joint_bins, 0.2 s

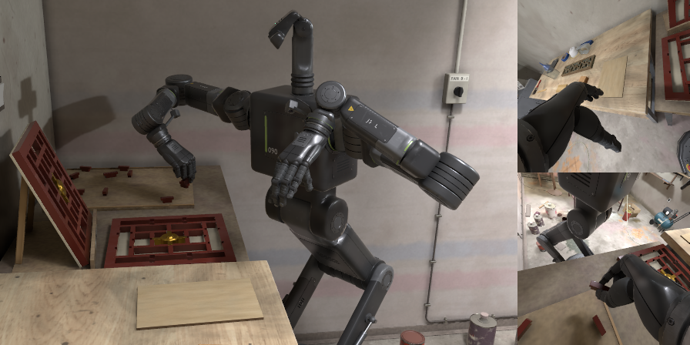R joints 55 97 -59 132 126 -82 -62, 178 -310 943, -30 -11 -95, -16 99 -6, 1, tips 15 34 125, 16 56 125, 7 46 63, -10 43 56, -22 42 51. L joints 78 69 -39 142 80 -103 64, 337 254 1082, 0 0 -100, -100 0 0, 96, tips 15 12 123, 21 -106 124, 4 -106 125, -13 -107 122, -28 -104 102. Torso joints 275. Base. Camera 1240 1021 1497, -69 -66 -30, -70 72 2

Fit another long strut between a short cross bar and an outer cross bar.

131 94 136 128 110 142 190 0 128 128 128 128 128 128 128 128 128 128 128 128 128 128 128 128 128 128 128 128 128 128 255 128 128 128 128 128 128 128 128 128 128 128 128 128 128 128 128 128 128 128
